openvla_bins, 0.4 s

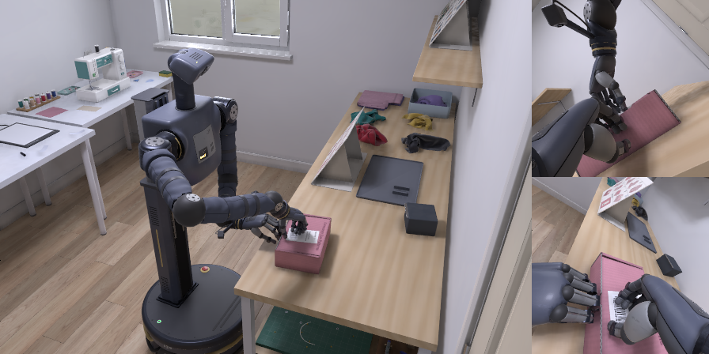R 89 204 1647, 3 86 51, 70 -39 60, 29, tips 16 24 125, 21 68 125, 4 67 125, -13 68 122, -27 70 109. L 37 233 1682, 75 66 8, -58 59 56, 16, tips 15 -32 125, 21 -62 126, 4 -63 126, -13 -62 121, -27 -64 110. Base. Camera 1085, -1 -87 -50

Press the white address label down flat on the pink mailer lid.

129 117 121 127 128 128 160 127 115 127 128 139 128 128 140 128 128 138 128 128 139 128 119 124 128 128 128 128 118 128 141 128 128 115 128 128 115 125 128 117 128 128 117 128 128 128 128
